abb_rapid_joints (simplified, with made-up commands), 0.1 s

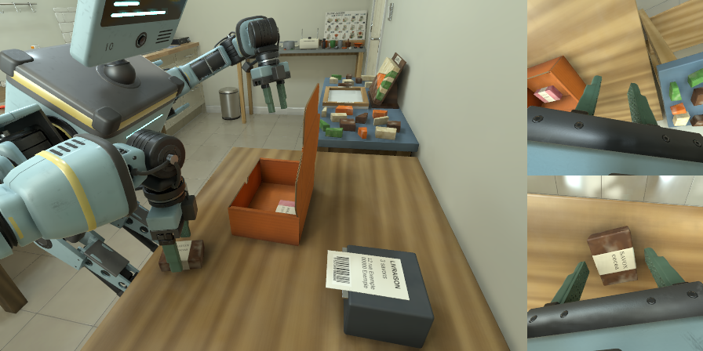R joints 143 65 -102 133 99 -89 51, 389 -270 34, 0 0 -100, -28 96 0, 82. L joints 151 51 -92 111 106 -88 25, 501 210 171, 21 -16 -97, 60 80 0, 40. Torso joints 284. Base. Camera 660 -635 438, -21 83 -51, 97 22 -5
T_ROB_R: MoveAbsJ [142.9,65.1,-101.6,133.5,98.9,-88.5,51.1], v10, fine, tool0;
T_ROB_R: g_MoveTo 82.4;
T_ROB_L: MoveAbsJ [150.7,51.4,-91.6,111.2,105.9,-87.6,24.6], v10, fine, tool0;
T_ROB_L: g_MoveTo 39.8;
Set_torso [284.5];
Set_base [0.0,0.0,0.0];

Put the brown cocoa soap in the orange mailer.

T_ROB_R: MoveAbsJ [141.2,65.6,-102.3,134.0,96.8,-87.1,50.8], v150, fine, tool0;
Set_base [0.0,-0.1,0.0];
